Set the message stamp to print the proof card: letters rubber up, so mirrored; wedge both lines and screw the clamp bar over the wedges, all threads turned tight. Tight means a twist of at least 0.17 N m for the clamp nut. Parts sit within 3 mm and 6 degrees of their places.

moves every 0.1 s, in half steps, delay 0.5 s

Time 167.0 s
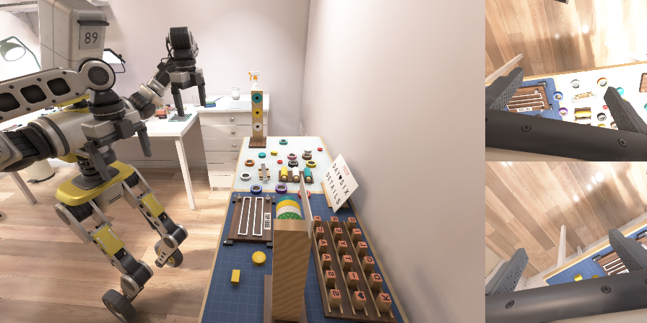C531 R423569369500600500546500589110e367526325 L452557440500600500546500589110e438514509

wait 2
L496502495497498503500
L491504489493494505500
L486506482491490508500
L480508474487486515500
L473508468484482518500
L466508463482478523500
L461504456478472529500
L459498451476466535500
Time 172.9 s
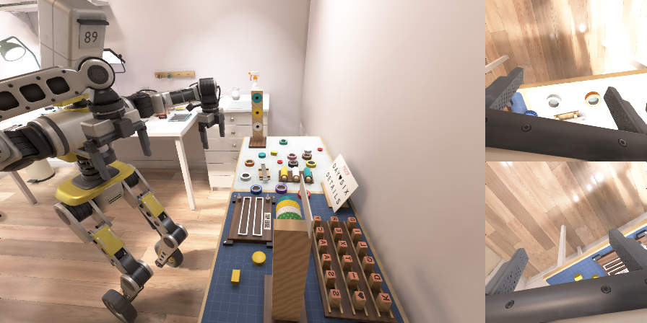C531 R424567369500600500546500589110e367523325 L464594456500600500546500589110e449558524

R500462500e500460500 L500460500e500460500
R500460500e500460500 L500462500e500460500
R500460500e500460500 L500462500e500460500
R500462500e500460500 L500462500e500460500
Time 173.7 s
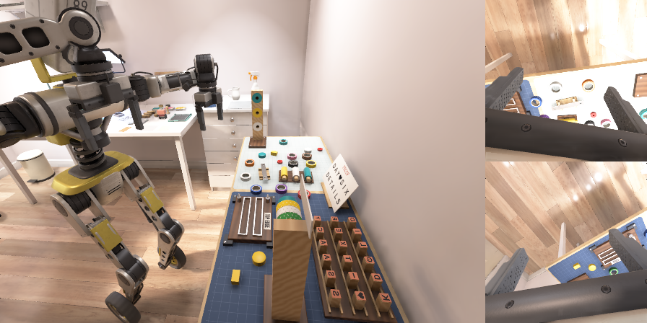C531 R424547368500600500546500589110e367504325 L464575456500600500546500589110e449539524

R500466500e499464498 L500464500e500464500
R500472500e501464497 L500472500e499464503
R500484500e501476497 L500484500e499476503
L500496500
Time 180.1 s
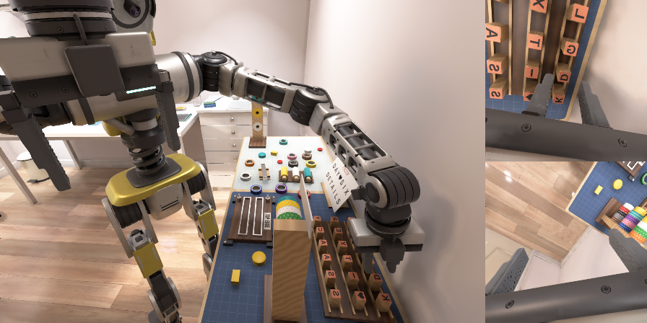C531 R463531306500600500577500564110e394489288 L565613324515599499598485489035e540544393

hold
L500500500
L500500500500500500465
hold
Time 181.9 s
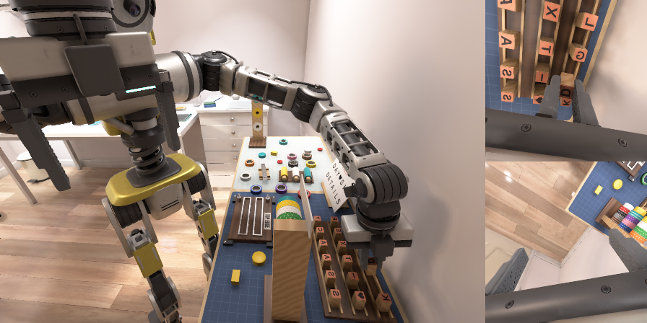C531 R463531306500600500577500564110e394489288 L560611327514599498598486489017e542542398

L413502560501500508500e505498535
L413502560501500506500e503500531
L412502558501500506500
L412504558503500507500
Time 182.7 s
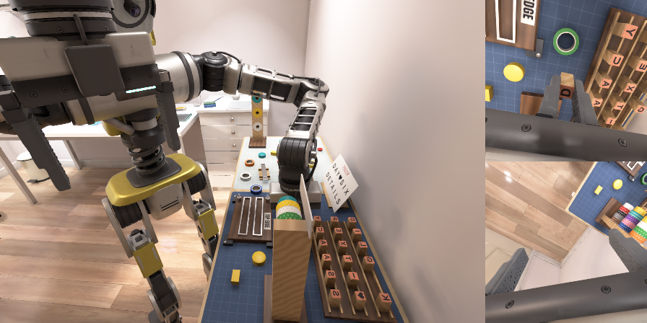C531 R463531306500600500577500564110e394489288 L521610354505600499599495490017e547544421

L498522495
hold
hold
L500500500
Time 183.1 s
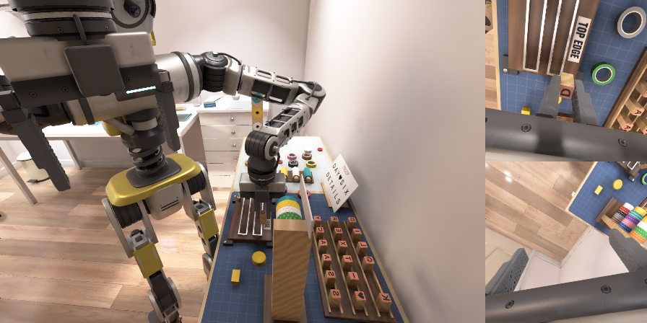C531 R463531306500600500577500564110e394489288 L504612365500600499599499489017e546548423

L499502498
L500510496
L499518494
L499522494
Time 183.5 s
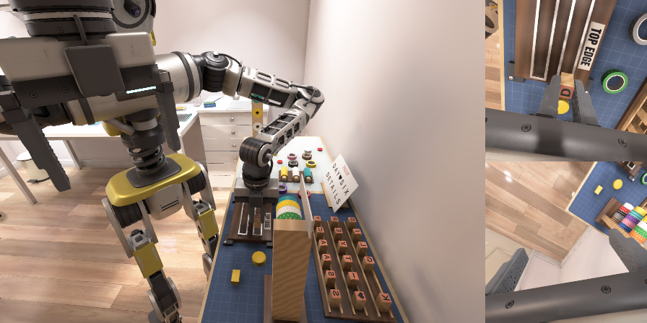C531 R463531306500600500577500564110e394489288 L503615365500600500599500490017e545549422

L500520496
L498516496
L498512496
L499508498
hold
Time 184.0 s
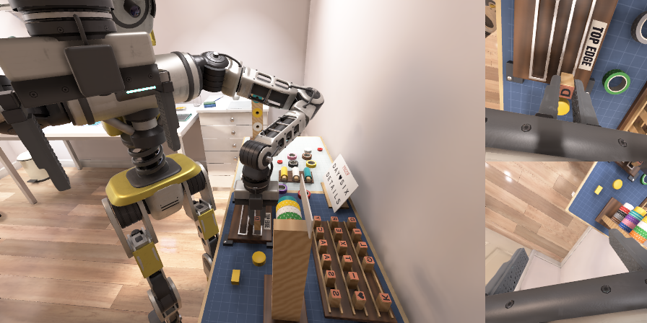C531 R463531306500600500577500564110e394489288 L503617364500600500599500490017e545550421

hold
L500500500500500500510
L500500500500500500508
hold
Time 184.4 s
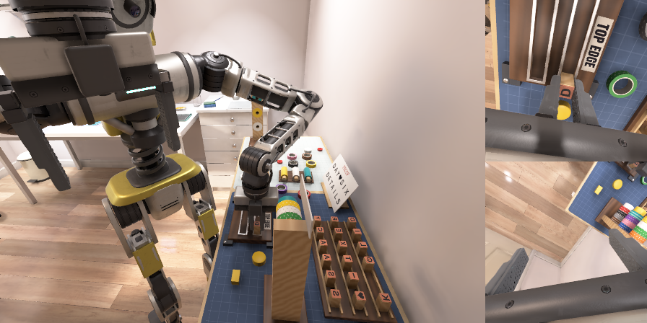C531 R463531306500600500577500564110e394489288 L502621363500600500599500490017e544552420

hold
L500496500
L500474500
L507454497500500500503e510472498
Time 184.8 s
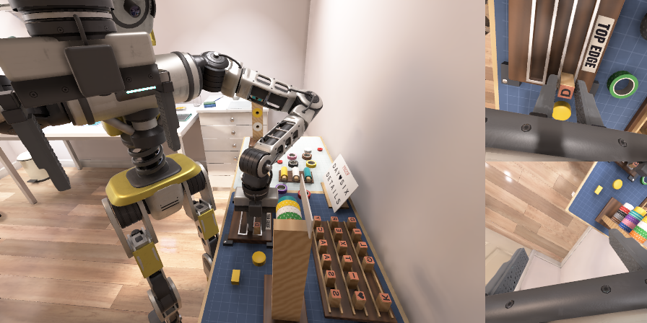C531 R463531306500600500577500564110e394489288 L502621363500600500599500489025e544552420

L535460480500500500503
L565476458
L580490449
L585496445500500500503
L587498444
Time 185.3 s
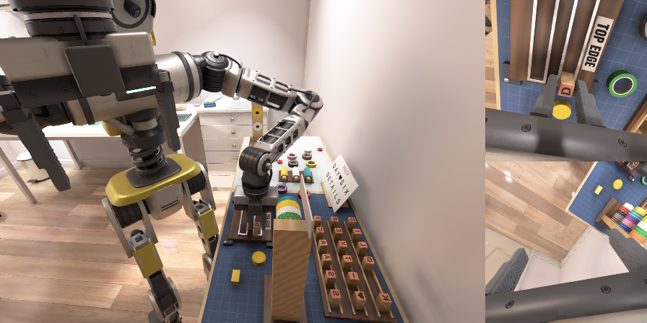C531 R463531306500600500577500564110e394489288 L502618363500600500599500489026e545549420

L587500444
L584500448
L577500451499500498503
L562500462
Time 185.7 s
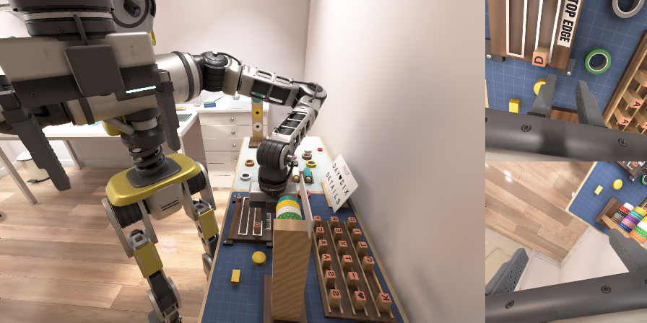C531 R463531306500600500577500564110e394489288 L517613354500600500599500490031e546546418

L540500476
L519500489500500500500
hold
hold
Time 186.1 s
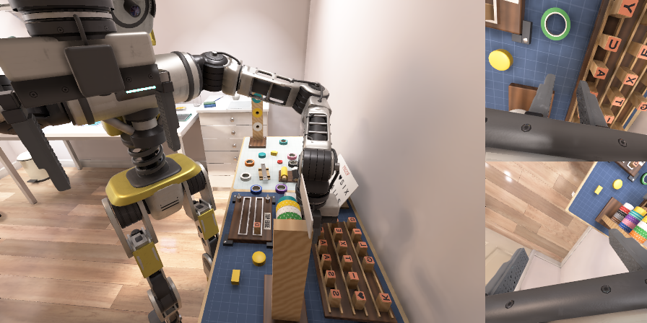C531 R463531306500600500577500564110e394489288 L536613342500600500599500489034e545545411

L500500500
L500504500e502494499
L500524500
L500544500
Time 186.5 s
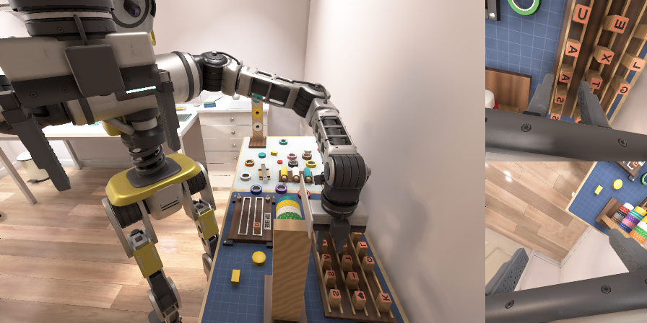C531 R463531306500600500577500564110e394489288 L543613337500600500599501489034e544545408

L498550501
L498540501
L500522500
hold
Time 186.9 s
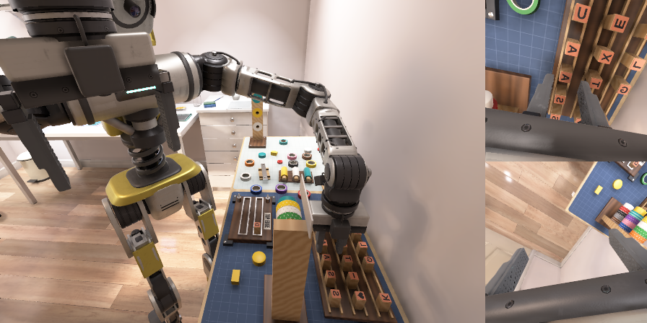C531 R463531306500600500577500564110e394489288 L543615337500600500599500489034e544545408

hold
L500498500500500500466
hold
hold
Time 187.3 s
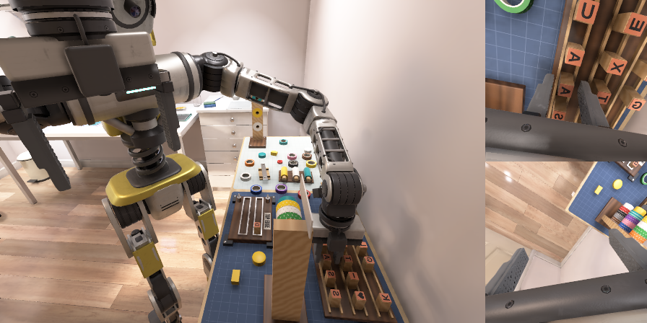C531 R463531306500600500577500564110e394489289 L543623337500600500599500489034e543549406

L500500500
hold
hold
L500472500
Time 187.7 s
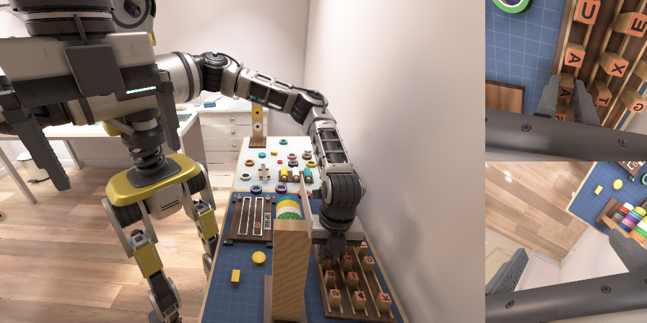C531 R463531306500600500577500564110e394489289 L543623337500600500599500489017e543549406

L497446503
L478436519
L455444537500500500500
L436466554e513482549
L422490565e508492549
L417500569e505498546
